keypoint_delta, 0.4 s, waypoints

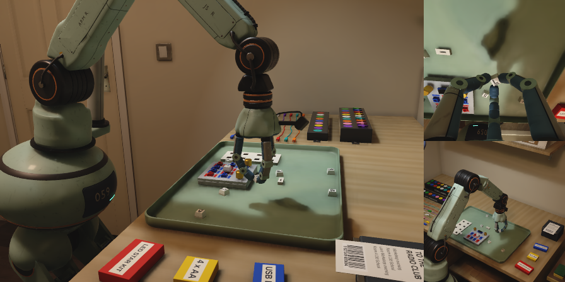R 90 284 732, 0 100 -1, -68 0 -73, 16, tips 0 -16 147, 14 9 147, -13 7 147. Base. Camera 352, -1 27 96, 100 4 0

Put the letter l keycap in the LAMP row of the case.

R444499637493501482503501520t500506497i494494497m506496497 B500500500
